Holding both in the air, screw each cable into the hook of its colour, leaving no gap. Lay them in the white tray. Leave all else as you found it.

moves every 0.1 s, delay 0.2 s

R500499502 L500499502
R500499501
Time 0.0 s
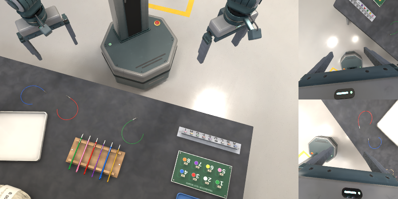C571 R417689369500600500412500453128e351606420 L560672356500600500412500452128e596616432

R500500499499500500500
R501500495498501499500e497511495
R501502490497502498500e494519493
R502503485495503497500e491528492
R502504479494504497500e490535489
R503506475493505496500e490542487
R505506470492507495500e491549484
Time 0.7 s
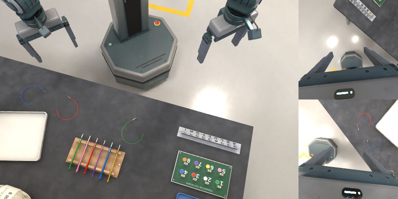C571 R418689366502600497411500454128e349610419 L560672356500600500412500452128e596616432

R507507466491508494500e493554482
R510507463490508494500e496559479
R513507461490509493500e500565476
R516506459490510493500e506565473
R519505459490511492500e510566472
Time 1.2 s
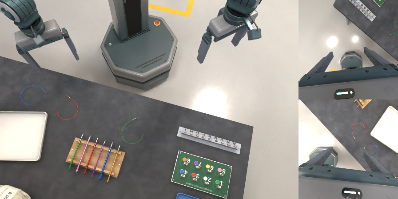C571 R420692354508599487408502462128e346628413 L560672356500600500412500452128e596616432

R521505460491511492500e514565471
R522504462491511492500e518561472
R524501464492510492500e522557472 L501499502
R525500466493510492500e525551472
R525498470494509493500e527545473
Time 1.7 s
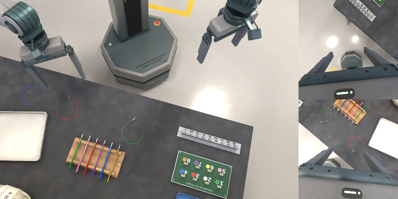C571 R427695337516595473404509475128e349652403 L560672356500600500412500452128e596616432

R523498474495508494500e525538477
R521497479495507495500e525531479
R517498484496506496500e520524484
R513497489497504497500e516519488
R508498494e509510493
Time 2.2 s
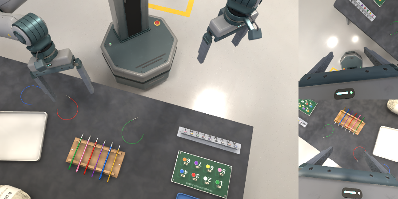C571 R436695325521591464402516486128e359669394 L560672356500600500412500452128e596616433

R504498498499501499500e507506495
hold
hold
hold
hold
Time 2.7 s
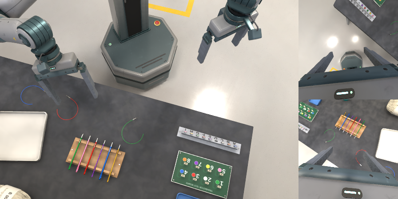C571 R439695322522590461402519489128e362673391 L560672356500600500412500452128e596616432

hold
R501498503
R501497503
hold
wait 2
R502501496500502501471
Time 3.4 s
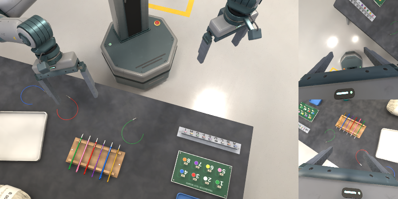C571 R439694322522590461402519489128e362673391 L560672356500600500412500452128e596616432

R503504488500504502460
R506509474501507503460
R509514462501510505460
R513519449501514507465
R516522440501517508471
R517524434500518509500
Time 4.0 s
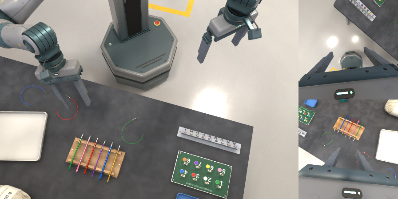C571 R440697315517591461401516495049e369677385 L560672356500600500412500452128e596616432

R517525433499519510500
R515525440498517509500 L500499502
R513525449497515508500
R509523463497511506500
R506521475497507504500
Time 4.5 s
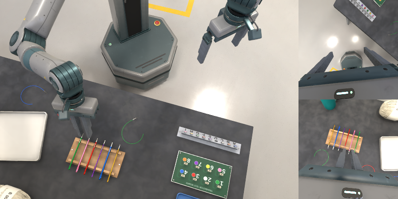C571 R447707290498592461402505518020e394683371 L560672356500600500412500452128e596616432

R503516487
R502511494
R500505499499501501500
hold
hold
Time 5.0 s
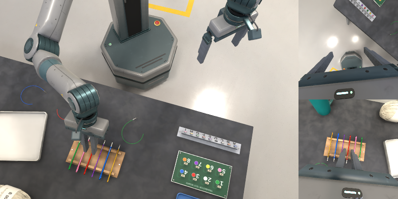C571 R449715280489591460404501528020e404685367 L560672356500600500412500452128e596616432

hold
R501499501
hold
L500498503
hold
L501498503
hold
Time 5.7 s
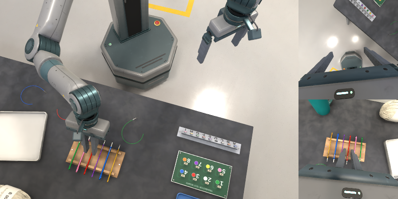C571 R449716279488591460404500528020e405685367 L560672356500600500412500453128e596616432

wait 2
R500501501500500500497
R499504501
R499510500
R498514500
R499516500 L500499502
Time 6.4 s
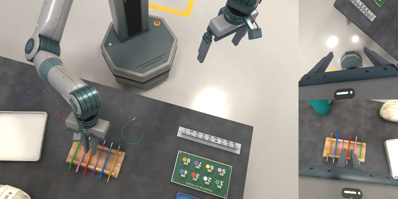C571 R449717279488591460404500528017e405685367 L560672356500600500412500452128e596615433

R499516501
R500511501
R500507501
hold
hold
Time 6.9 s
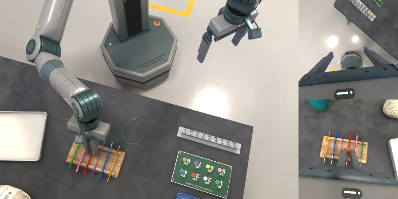C571 R449723279488591460404500528017e404688368 L560672356500600500412500452128e596615433

hold
R500499502499500500483
hold
R500498501
R500498501500500500500
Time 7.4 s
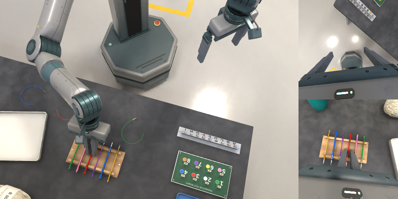C571 R449724279488591459404500528004e404688368 L560672356500600500412500452128e596615433

hold
hold
R500495502 L497500500498494501489
R501490502500499500500 L493502498495487503478
R503484504502494502500 L486505495491475507500
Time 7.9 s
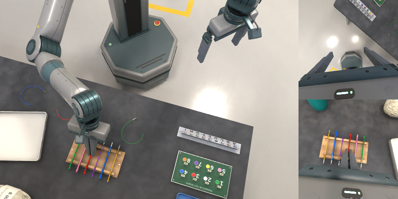C571 R449724279488591459404500528004e404688368 L560672356500600500412500452127e596615433

R507479506505488504500 L479508492488464511489
R512477510509477506500 L473510489487454517500e521507511
R517476513513468508500 L468511486486447522489e522504514
R520477517515460509500 L466511486487445526500e521503514
R522479519517454508500 L465511486489445529500e519502514
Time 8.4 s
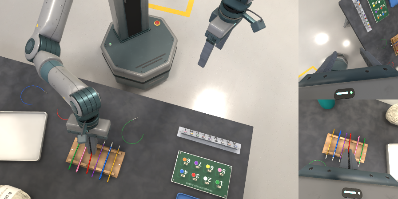C571 R451718281490592463401495513004e405685367 L553675353491598485440483422084e601616436

R524480520516451507500 L467510487491448532489e517501513
R524481520516450505500 L468509487493451534500e514501511
R524482520515450504500e515470489 L469508488494454535488
R523483519513451502500e510468491 L470507488496457536500
R521483518511453500500e508468492 L472507489497461536500
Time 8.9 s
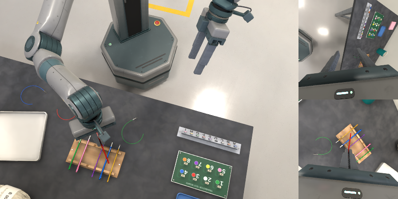C571 R460710287498598481414489450004e410676362 L540679346475588459517462409062e609616441

R520484518511455498500e510471493 L473507490499464537489e510524499
R520484518510455496500e511471493 L472507491500466539500e515551495
R522483518510453495500e514472493 L471507490501467542500e518580492
R523482519509451493500e517474494 L471507489502466545489e513594492
R525480520509448490500e518474495 L470507488503466550500
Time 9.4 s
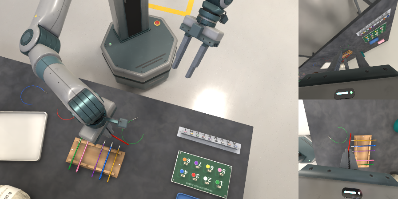C571 R468705294506600498461501408004e413664359 L528683341462570440574484435050e613622442

R526479522509445488500e524476494 L468506487504467555489
R525478522508445485500e523475495 L468506488505471557500
R525479522506445483500e525479494 L469506488506474558490
R524480520505449482500e525482496 L471505488507478559500e466619509
R522481519504454482500e525485497 L471506489508481560500e454618514
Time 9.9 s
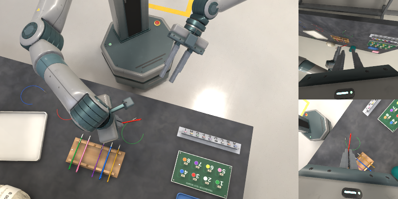C571 R477698302515597518533513406004e419654357 L515686336452544424585545472018e615660440

R520483517503460483500e524486497 L472506490508485560500e442615519
R516486514502468485500e520490498 L473506491508489557500e427614525
R512489510501477489500 L478506492507492551500e419603528
R507493507501487493500 L484505494505495539500e425581526
L491504496504496527500e441555520
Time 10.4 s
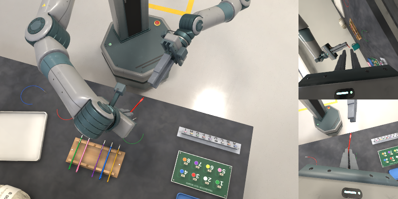C571 R485691308521592534580503440004e426647356 L503688332446513417530595495018e598705444

L496502498502498516500e463530512
Le481514506
L501500500500499503500
hold
hold
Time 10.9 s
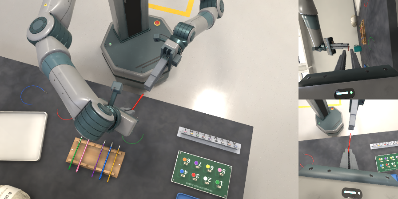C571 R487690308523590536585500447004e428647356 L500690330447500415500600500018e577727452

hold
L497499497
L494499492
R500499502500499500500 L488498483
L483498475e485485478
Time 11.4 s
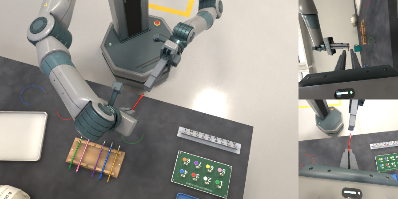C571 R487690308523591536585500447004e428647356 L500690329448500415500600500018e576727452

L479498468
L479498466
L481499470
L485498477
L491499486
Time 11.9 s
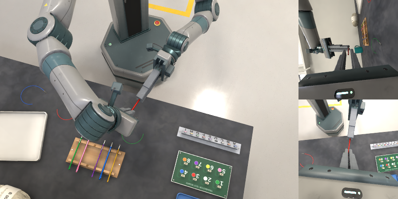C571 R486691308522590536585500448004e429647356 L493690318447500415500600500018e570722444

hold
hold
L500499500500500500482
hold
hold
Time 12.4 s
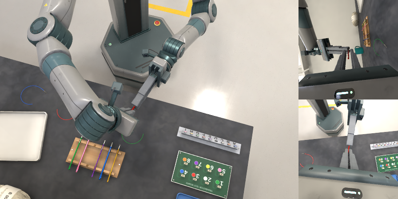C571 R487690308522590536585500448004e429647356 L489690313448500415500600500018e565719440

L500498502
hold
L500498502
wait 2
R501499502499500500524
hold
R500498502
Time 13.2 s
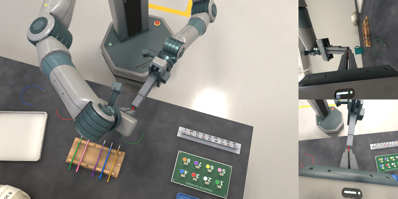C571 R486690308522590536585500448006e428647356 L489690313448500415500600500004e565719440

hold
R499496499
R497493496
R492489492
R487484488500501501500
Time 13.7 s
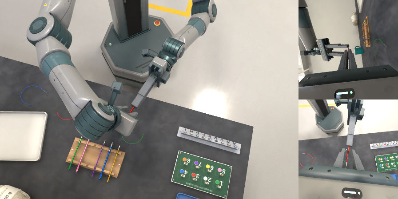C571 R486690308522591536585500448028e428647356 L489690313447500415500600500004e565719440

R479483490500504502500
R470486496500508505500e489487503
R461493506499515508500e460493505
R453503516499522511500e436496511
R448515526499529514500e422502517
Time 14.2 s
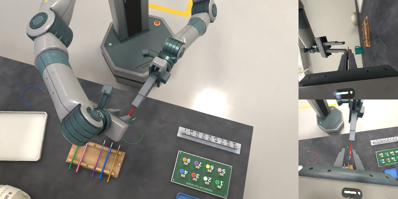C571 R479685304522591535582502443028e430642356 L489690313447500415500600500004e565719440

R445525533498536516500e416507523
R443533537498542517500e417511528 Le502496499
R442536538497545517500
R441538539496547517500
R441539538495548516500
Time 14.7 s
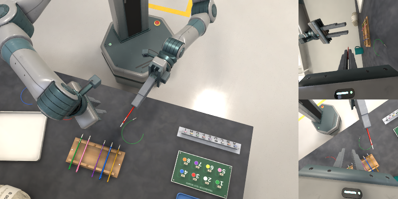C571 R458693314515596523548514414028e400643363 L489690313447500415500600500004e565719439

R442539538494549514500
R443537537493549512500
R446537535492546510500
R453535530493540508500
R462532524494532506500
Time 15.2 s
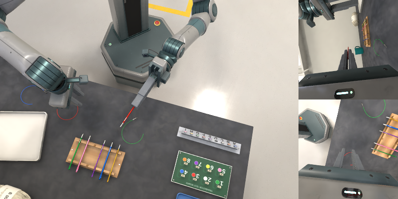C571 R435709328506600508482509402028e372648379 L489690313447500415500600500004e566719439

R475527517496522504500
R485521511498513502500
R493513506
R497507504
R499503502
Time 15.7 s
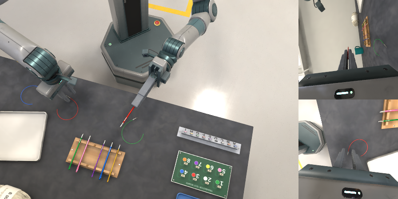C571 R423720335500600500448500414028e359651391 L489690313447500415500600500004e566719439

hold
hold
hold
R498500502499502500486
R496502502499503500500
R495507503500504500500
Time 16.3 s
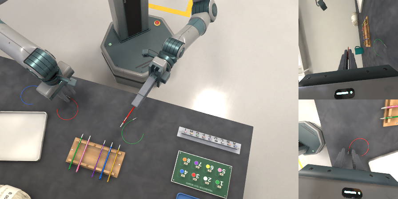C571 R422722335500600500447500415028e358652392 L489690313447500415500600500004e566719439

R495512503500504500500
R496514503
R498513502
R500509501
R500505501
